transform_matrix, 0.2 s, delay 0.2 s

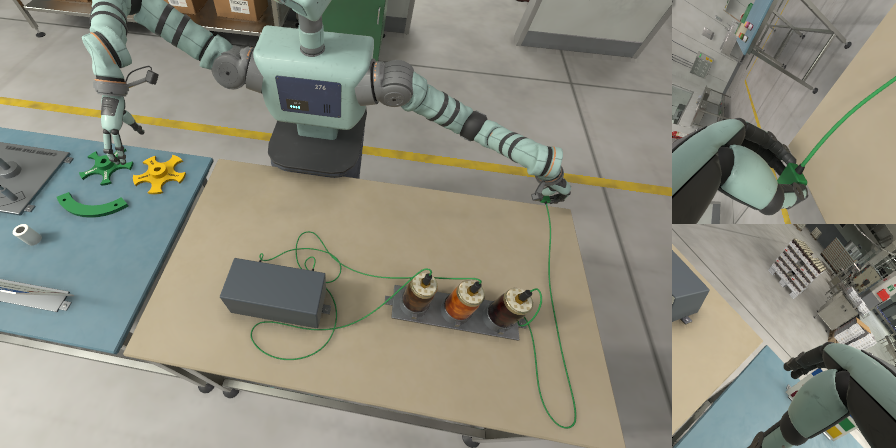R 420 -359 317, 0 0 -100, 100 0 0, 81, tips 13 -10 103, 18 89 104, 3 90 105. L 208 736 91, -21 -1 -98, 6 -100 0, 19, tips 13 -24 104, 19 -56 105, 4 -56 106. Base. Camera 936 216 916, -54 -8 -84, -17 99 1
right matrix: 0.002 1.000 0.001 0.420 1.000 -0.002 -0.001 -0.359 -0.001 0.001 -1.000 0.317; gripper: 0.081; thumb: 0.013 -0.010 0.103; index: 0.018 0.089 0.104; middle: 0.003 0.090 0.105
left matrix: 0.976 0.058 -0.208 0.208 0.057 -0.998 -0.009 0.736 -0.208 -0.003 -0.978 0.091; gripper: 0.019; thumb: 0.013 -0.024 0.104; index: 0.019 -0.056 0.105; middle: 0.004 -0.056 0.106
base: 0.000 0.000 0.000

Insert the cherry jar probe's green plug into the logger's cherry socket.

right matrix: 0.002 1.000 0.000 0.420 1.000 -0.002 -0.001 -0.359 -0.001 0.000 -1.000 0.317
left matrix: 0.976 0.059 -0.211 0.207 0.058 -0.998 -0.011 0.736 -0.211 -0.002 -0.977 0.102; gripper: 0.004; thumb: 0.016 -0.050 0.094; index: 0.017 -0.040 0.099; middle: 0.004 -0.045 0.102
